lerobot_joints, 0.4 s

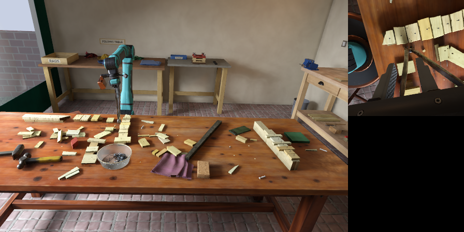R joints 1 -27 121 9 82 84, 400 26 981, 9 15 -98, 99 5 9, 34. Base. Camera 1882 379 1543, -90 3 -44, 2 100 4
{"j1.pos": 1.4, "j2.pos": -27.1, "j3.pos": 120.6, "j4.pos": 8.9, "j5.pos": 81.8, "j6.pos": 84.4, "grip.pos": 31, "forward.pos": 0.0, "left.pos": 0.0, "turn_left.pos": 0.0}

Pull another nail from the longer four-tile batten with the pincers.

{"j1.pos": 1.3, "j2.pos": -27.7, "j3.pos": 121.0, "j4.pos": 8.7, "j5.pos": 81.4, "j6.pos": 87.2, "grip.pos": 22, "forward.pos": 0.0, "left.pos": 0.0, "turn_left.pos": 0.0}
